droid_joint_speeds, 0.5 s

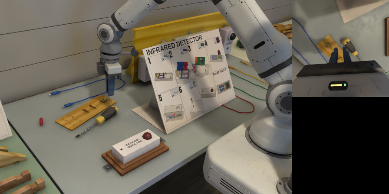R joints -22 38 96 1 46 131, 586 218 88, 0 1 -100, -95 33 0, 16. Torso joints 502. Base. Camera -181 774 631, 62 -60 -51, -66 -74 6

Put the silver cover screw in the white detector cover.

[0.09, 0.25, -0.24, 0.00, -0.01, 0.01, 0.85, 0.000, 0.000, 0.000, 0.000]
